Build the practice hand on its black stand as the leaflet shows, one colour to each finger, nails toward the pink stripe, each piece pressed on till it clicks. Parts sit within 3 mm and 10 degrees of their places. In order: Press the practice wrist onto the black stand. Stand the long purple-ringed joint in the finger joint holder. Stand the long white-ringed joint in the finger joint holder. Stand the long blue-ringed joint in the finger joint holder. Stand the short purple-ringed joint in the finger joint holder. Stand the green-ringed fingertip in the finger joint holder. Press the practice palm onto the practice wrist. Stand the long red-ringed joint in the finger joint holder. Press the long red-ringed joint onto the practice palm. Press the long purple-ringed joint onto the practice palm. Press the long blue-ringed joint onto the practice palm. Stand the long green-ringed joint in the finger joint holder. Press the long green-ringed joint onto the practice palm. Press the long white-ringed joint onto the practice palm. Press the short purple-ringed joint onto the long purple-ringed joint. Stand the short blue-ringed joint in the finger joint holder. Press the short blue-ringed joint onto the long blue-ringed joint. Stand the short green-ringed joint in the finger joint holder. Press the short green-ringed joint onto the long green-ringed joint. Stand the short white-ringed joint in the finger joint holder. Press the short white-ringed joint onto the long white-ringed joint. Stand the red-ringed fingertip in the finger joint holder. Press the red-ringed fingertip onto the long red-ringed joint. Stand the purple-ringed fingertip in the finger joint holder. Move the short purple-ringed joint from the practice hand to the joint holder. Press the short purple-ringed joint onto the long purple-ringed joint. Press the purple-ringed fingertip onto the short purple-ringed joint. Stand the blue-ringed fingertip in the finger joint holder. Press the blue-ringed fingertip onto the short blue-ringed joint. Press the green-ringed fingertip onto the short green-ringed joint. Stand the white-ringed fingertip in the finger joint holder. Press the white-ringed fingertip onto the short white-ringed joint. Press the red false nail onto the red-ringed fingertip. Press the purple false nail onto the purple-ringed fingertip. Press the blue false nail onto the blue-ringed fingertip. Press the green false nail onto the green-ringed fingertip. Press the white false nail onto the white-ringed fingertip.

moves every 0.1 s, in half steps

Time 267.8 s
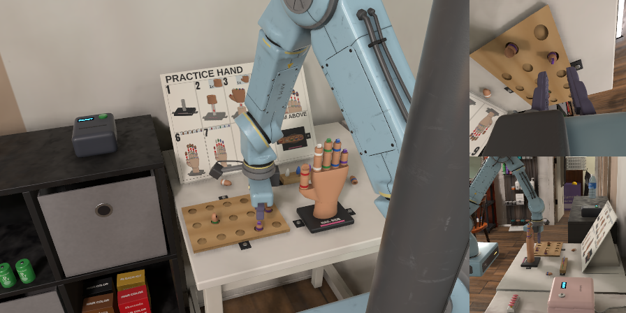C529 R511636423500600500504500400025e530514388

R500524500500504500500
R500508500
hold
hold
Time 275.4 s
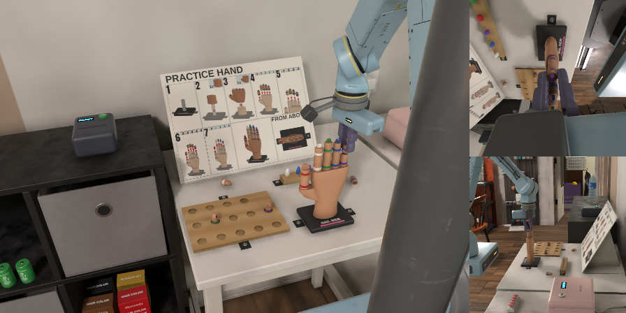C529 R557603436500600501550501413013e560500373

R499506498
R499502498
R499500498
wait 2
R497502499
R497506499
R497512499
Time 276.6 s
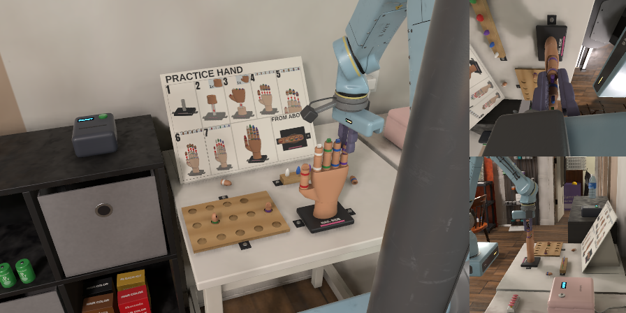C529 R557603436500600501550501413013e560500373

R499510498
R499504498
R499500498
hold
hold
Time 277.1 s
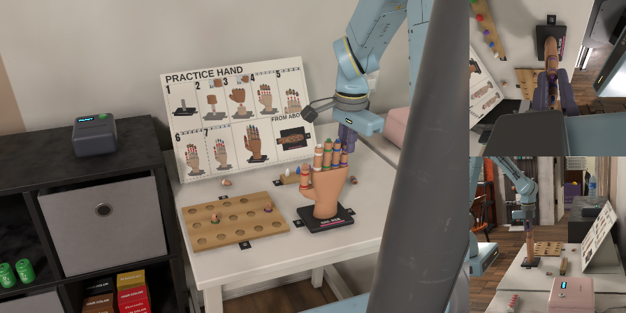C529 R557603436500600501550501414013e560500373

R499496498
R499490498
R500478500
R501468502
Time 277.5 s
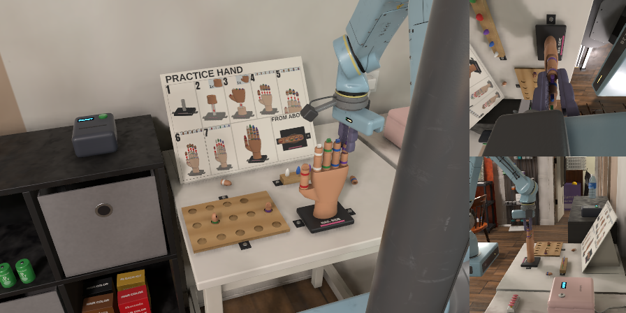C529 R557602436499600500550501413013e561500372

R503472501
R503486501
hold
hold
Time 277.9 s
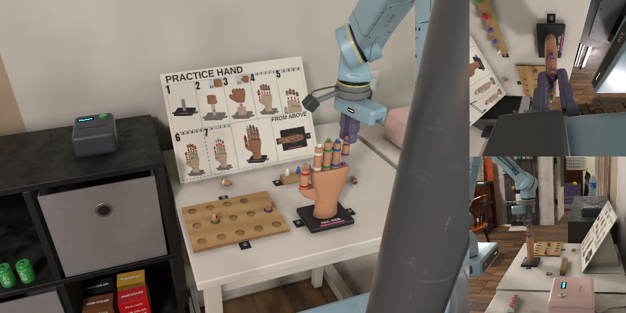C529 R558597436499600500550501414013e562499369

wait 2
R500500500
R500502500
R498508501
R497512499
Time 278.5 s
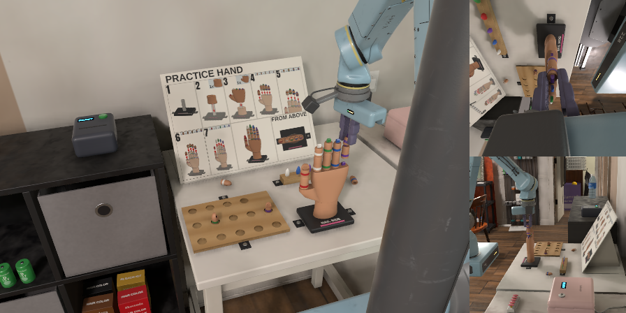C529 R557599436499600500550501413013e562499370

R497514499
R498512501
R498512501
R500510500
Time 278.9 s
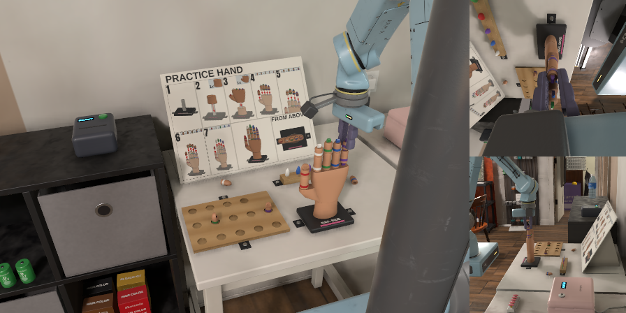C529 R557601436499600500550501413013e561499372

R500508500
R500506500
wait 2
R500506500
R500510500
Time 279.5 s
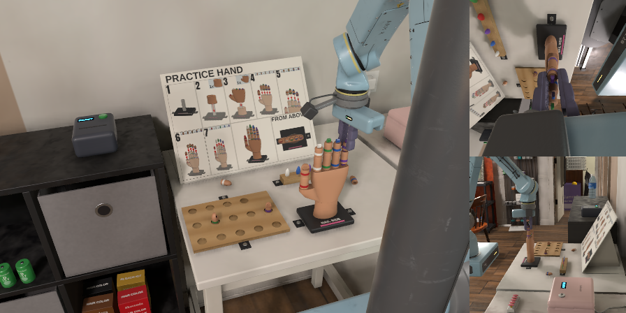C529 R557602436499600500550501413013e561500372

R500514500
R499518498
R499516498
R499514498
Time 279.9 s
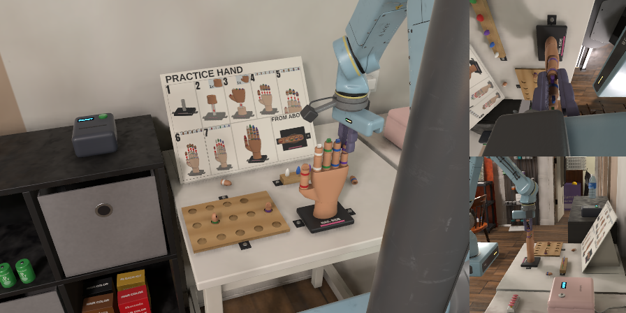C529 R557603436500600501550501413013e560500373

R499508498
R499504498
R499502498
R499500498
hold
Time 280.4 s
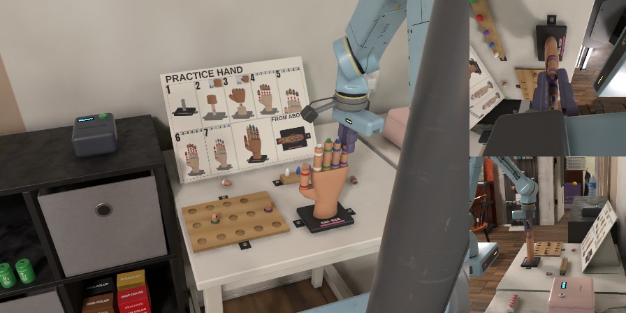C529 R557603436499600501550501413013e560500373

hold
R499498498498500501510
R500498500498500501508
R500500500
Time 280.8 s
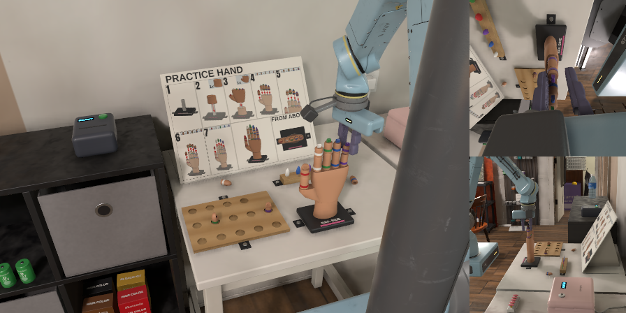C529 R557603436499600500550500414021e560500373

hold
R498500501
R498500504
R498500504
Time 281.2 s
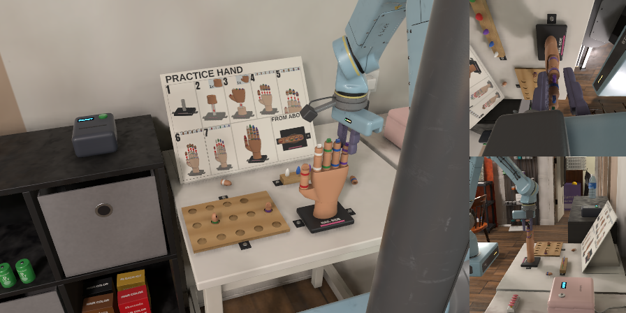C529 R557603437499600500550500413021e560500373

R499500503499500503500
R498498501498502511500
R499498503493502519500
R501498502489500524500
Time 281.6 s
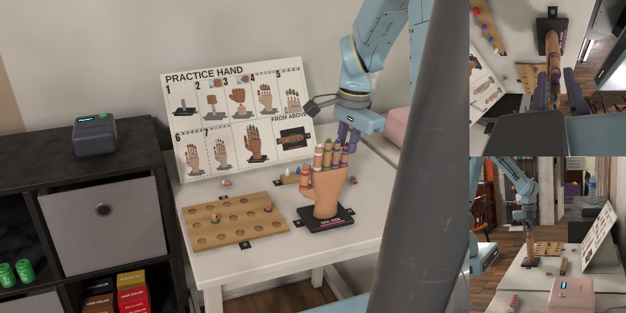C529 R557603437489599496549502413021e562500375

R501498502489500527500
R500500500490500521500
R498500501494500513500
hold
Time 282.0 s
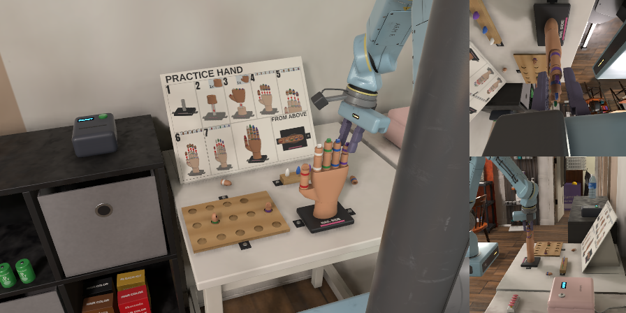C529 R557603437476597490549503413021e564501379

hold
hold
R503500498
R504500495500498500500
R503502493
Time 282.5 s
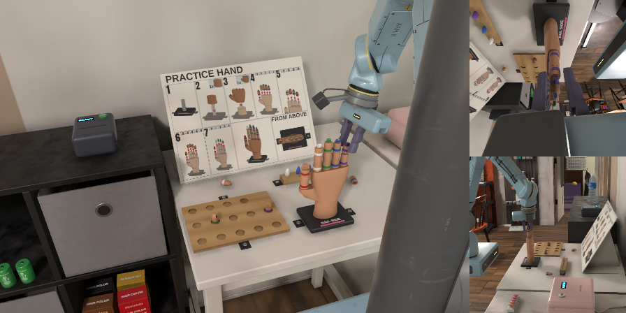C529 R557603437476597490549503413021e564501378

R501502494502498499500
hold
R500500500
R500502500500500500487
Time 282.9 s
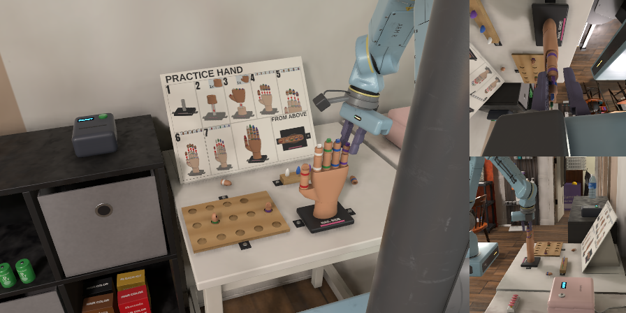C529 R557603436477597491550504414021e564501378

hold
hold
hold
hold
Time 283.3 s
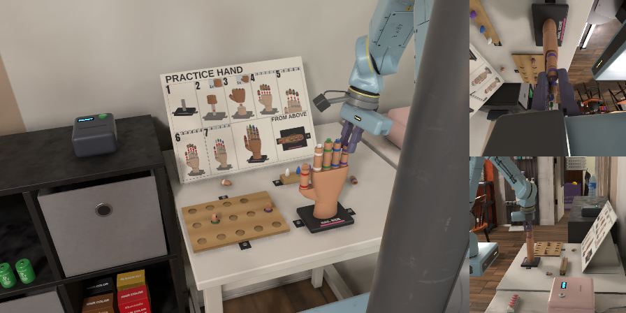C529 R557603436477597491550504414013e564501378

hold
hold
hold
R501500502502500499500
R500500500503500493500
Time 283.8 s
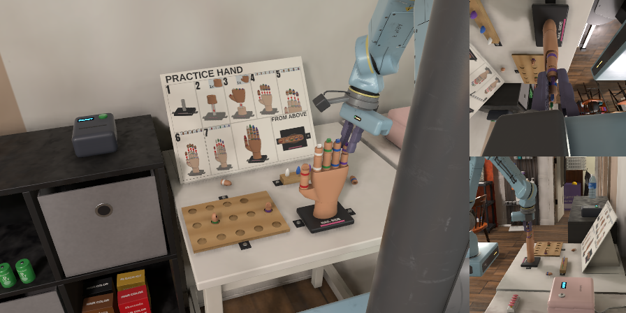C529 R557603436477597491550504414013e564501378

R500502500505500490500
R497502499506500487500
R497504499506498484500
R497506499505498482500
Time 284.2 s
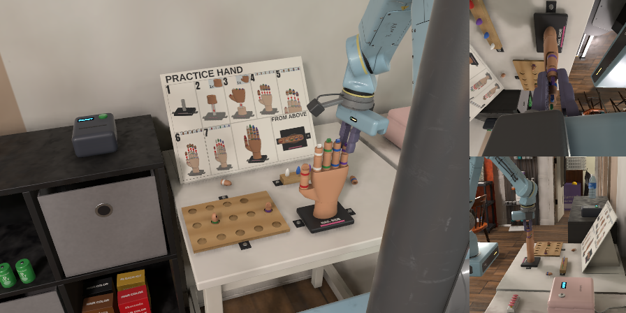C529 R557603436488599496551502414013e563500375

R499506498505500482500
R500506500506500484500
R500506500506500487500
hold
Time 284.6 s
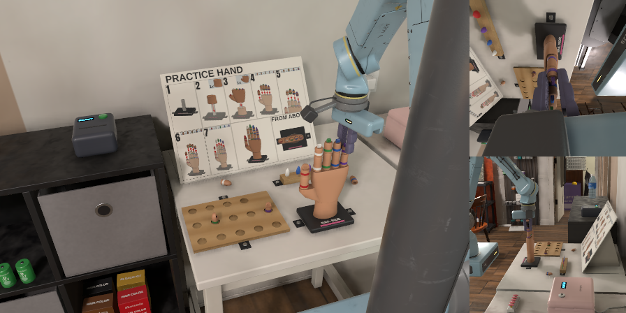C529 R557603436498600499551500414013e560500373

R500506500501500497500
hold
hold
R500508500
R500510500
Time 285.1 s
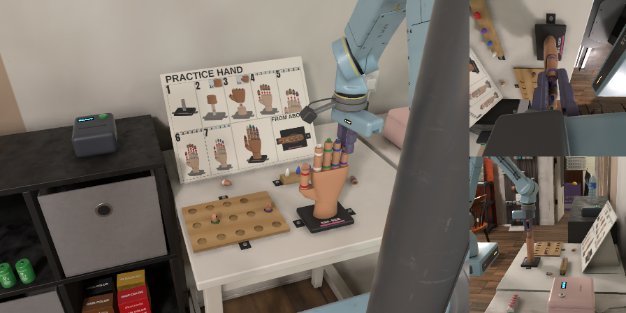C529 R557603436500600500551500414013e560500373

R500512500
R500512500
R500508500
R500504500
R500500500
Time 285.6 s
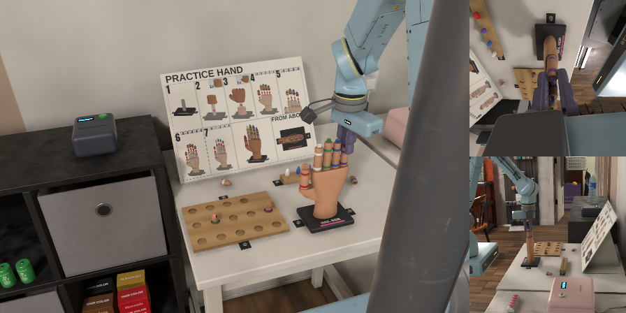C529 R557604436500600500551500414013e560500373

R500498500
R500496500
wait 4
R500494500
hold
hold
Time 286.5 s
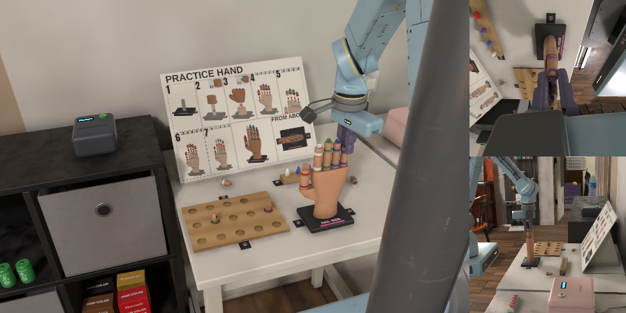C529 R557604436499600500551500414013e560500373

R500496500
R500496500500500500510
hold
hold
hold
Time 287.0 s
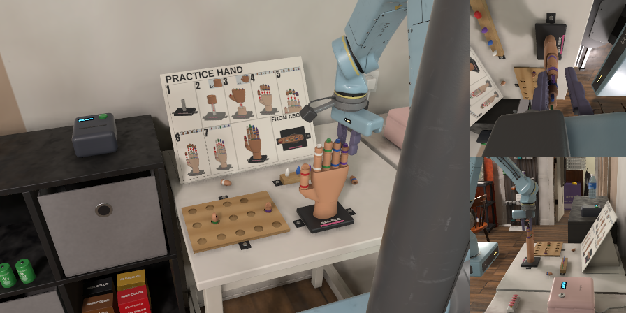C529 R557603436499600500551500414023e560500373

R500502500
R498502501
R496500505
R498492504
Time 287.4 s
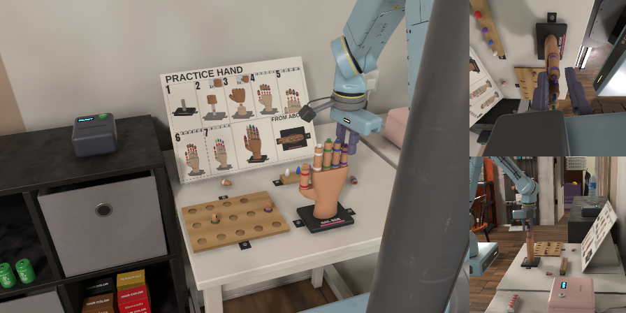C529 R556603436499600500551500414023e560500373

R498478501
R497450499
R491428501
R471428502
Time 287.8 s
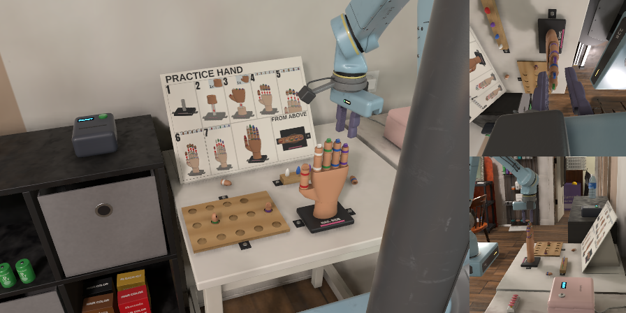C529 R555591437499600500551500414023e562498368

R446442504
R419476507
R401510509
R392546510
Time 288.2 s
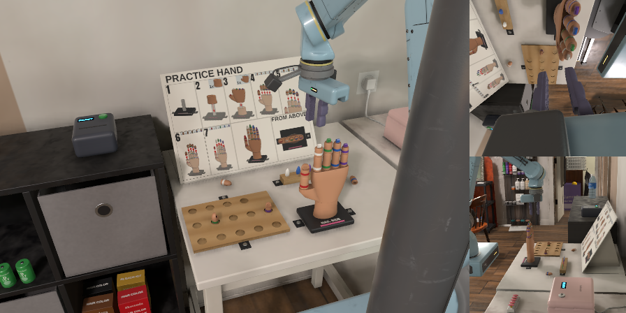C529 R536588438500600500551500414023e558499368

R395570511
R407588508500502500500
R423600507
R452602503
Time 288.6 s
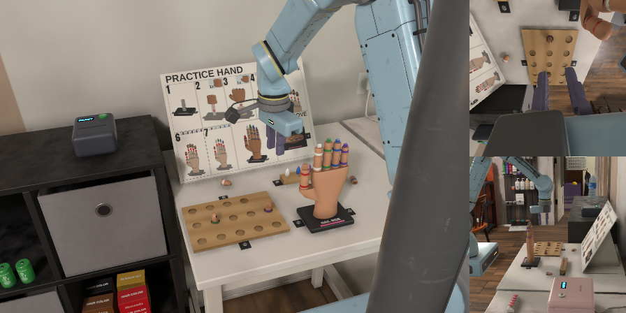C529 R518608440500600499550499414023e545505380

R476602504
R494600502
R500600500
R500588500
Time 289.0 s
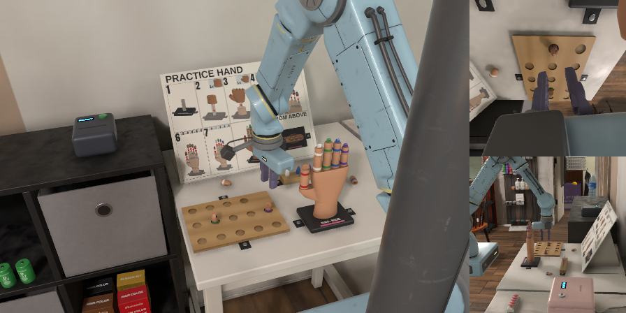C529 R516629440500600499550499414023e537513392

R500570500
R502546499
R502522499
R500508500
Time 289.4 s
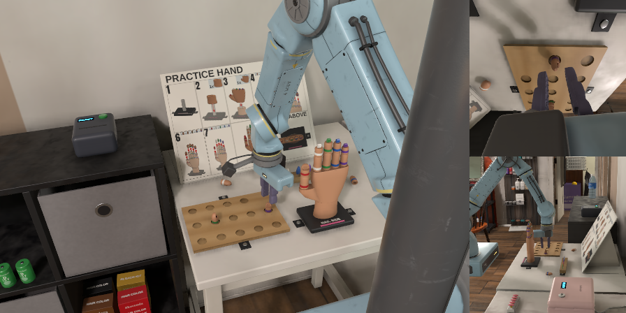C529 R516638440500600499550500413023e533519398

hold
R500500500
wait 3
R500502500
hold
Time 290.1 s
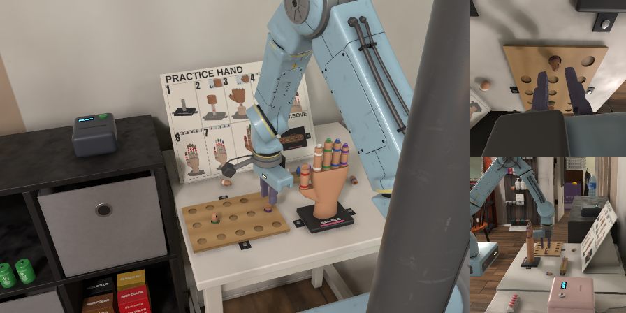C529 R516638440500600500550500414023e533519398

R500502500
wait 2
R502506496
R503512493502500499500
R503524493
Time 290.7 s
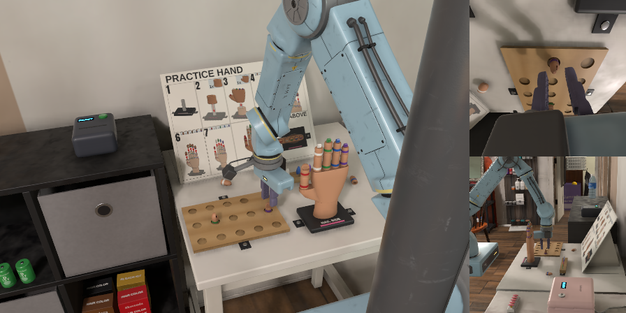C529 R516640439500600500550500414023e533519399

R501534494
R502528499
R500516500500500500485
R500508500
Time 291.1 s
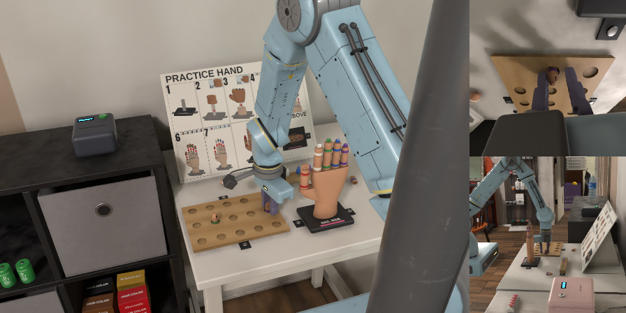C529 R517645438500600500550500413023e531522402

hold
hold
hold
hold
R500498500
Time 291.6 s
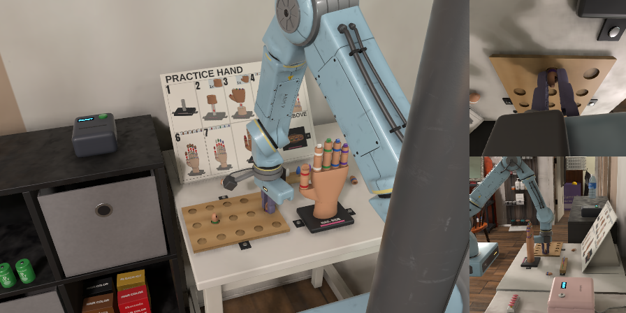C529 R516646438500600500550500414013e531523402

R500494500
R500484500
R500462500
R500438500
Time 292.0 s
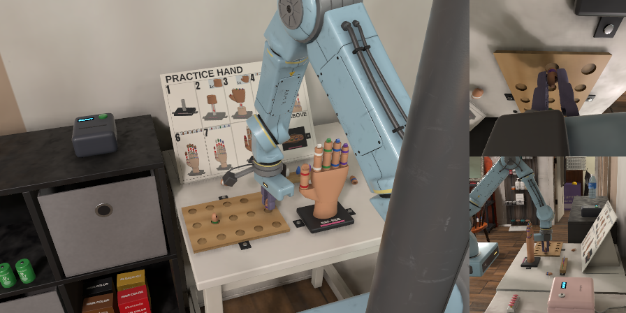C529 R516643438500600500550500414013e532520399

R499416498
R499404498
R500400500
R500400500
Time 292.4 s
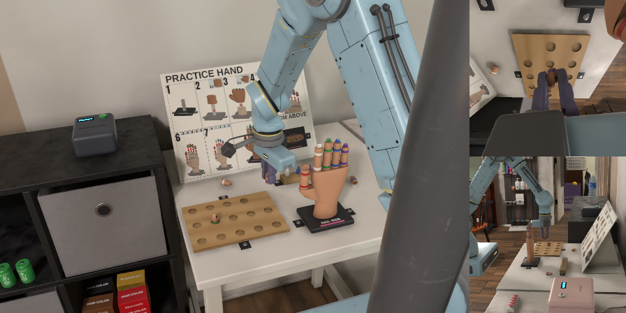C529 R516622438500600500550500414013e538510387

R504398499
R511400498
R532400498
R557408496
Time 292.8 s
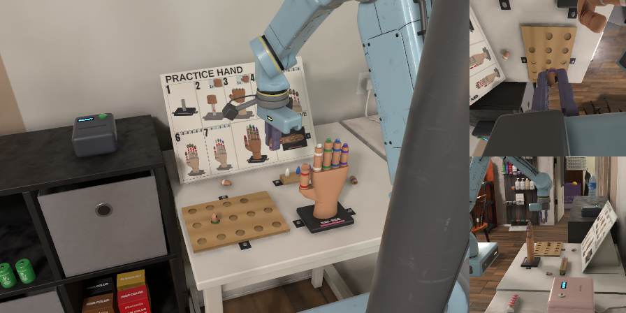C529 R520599438500600500550500414013e547503375

R583426496500498500500
R599446495
R607472492
R606492491
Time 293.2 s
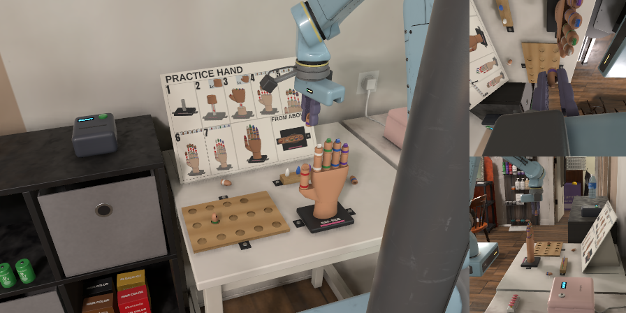C529 R540587437500600501551501414013e559498366

R594506494
R575516494500498500500
R546530497
R521538499
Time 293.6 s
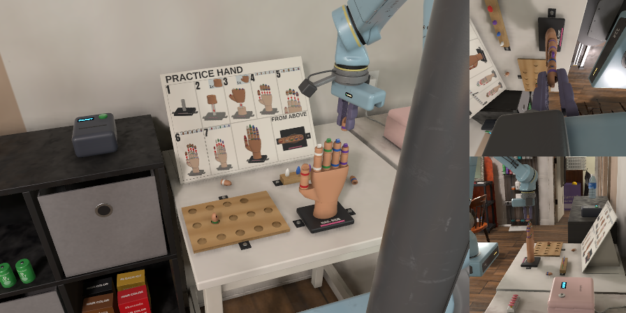C529 R556590436499600501552501415013e563498365

R507532500
R502518499
R500506500
hold
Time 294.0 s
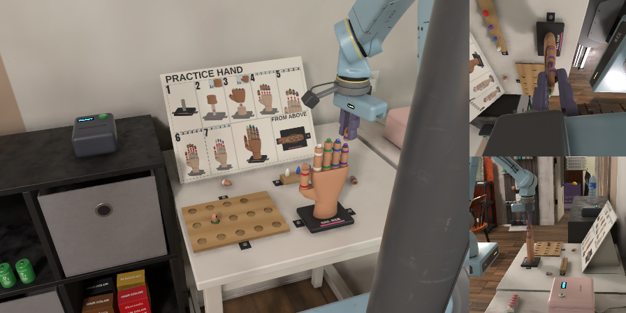C529 R557595436500600501552501415013e562498367

hold
R500500500
hold
R500504500499502498500
R498508501
R498508501500502500500
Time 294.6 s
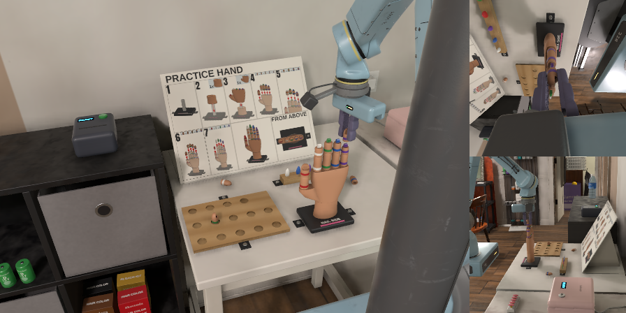C529 R557596436501600500551500414013e561498368

R500508500502502499500
R500510500
R500512500
R500512500
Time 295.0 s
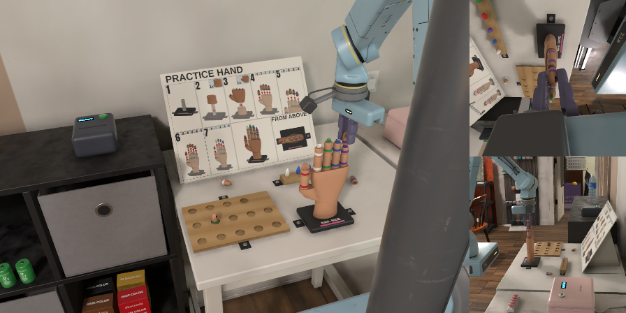C529 R557598436501600501550500414013e561499369

R500516500
R500518500
R500518500
R500516500
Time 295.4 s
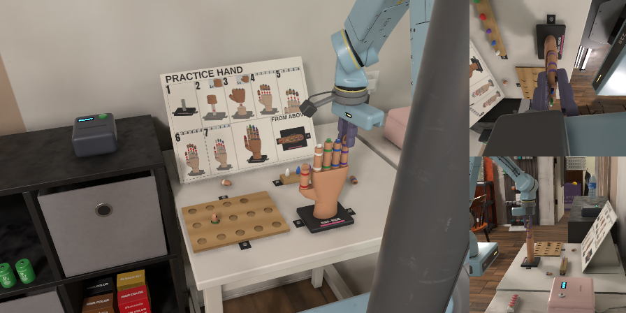C529 R557600436501600501550500414013e560499370

hold
R500508500
R500504500
R500500500
R500496500
hold
R500496500
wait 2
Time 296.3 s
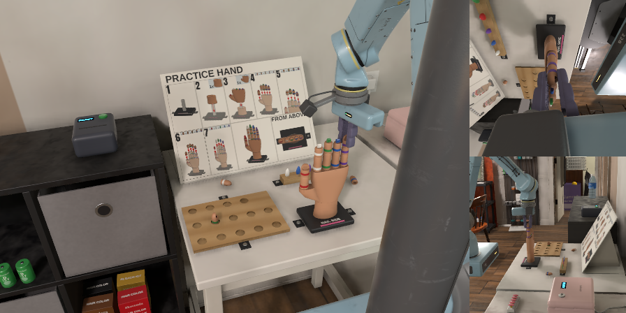C529 R557600436501600501550500414013e560499370

R500498500
R500500500500500500510
hold
hold
hold
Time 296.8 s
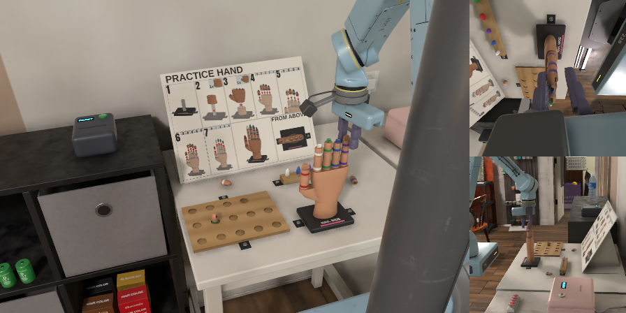C529 R557600436501600501550500414023e560499370

hold
R497500502
R496498505
R498488504
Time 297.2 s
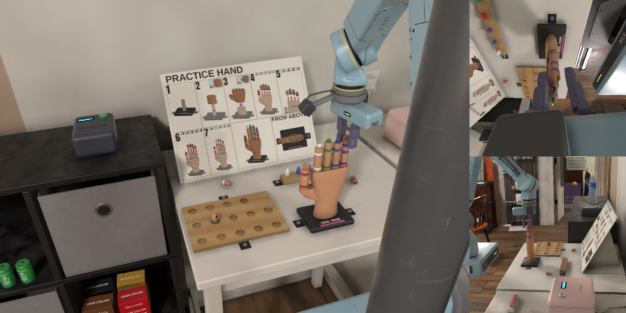C529 R556599436501600501550500414023e560499370

R501476502498500501500
R503458505496496501500
R505448516490488499500
R515468533477472501500
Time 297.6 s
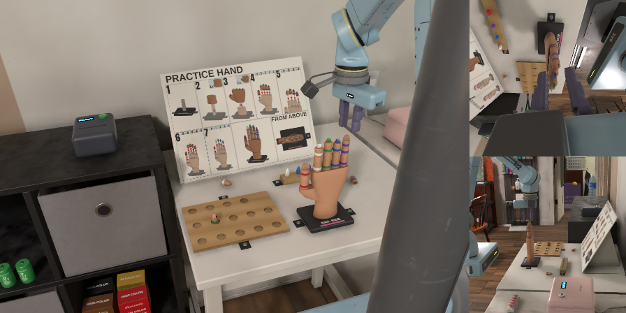C529 R557590439501600495556495418023e561499369

R522498552466458503500
R528534565458450508500
R529556567453444512500
R530576569453446516500e513590652
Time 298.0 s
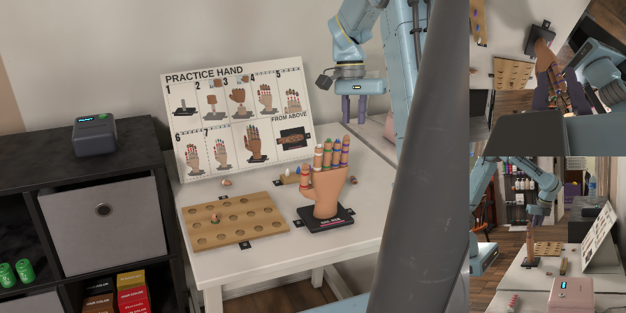C529 R563598453503593464583478449023e558509394

R528586565456450521500e529602643
R530586561458456523500e539612630
R525582557459460525500
R526580555463464527500
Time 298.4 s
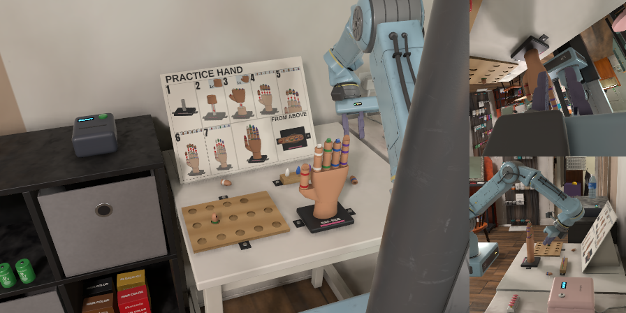C529 R569615466503578437598485486023e565533423

R523588550465468527500
R519596545470472524500
R514594529480482518500
R506582513489492509500
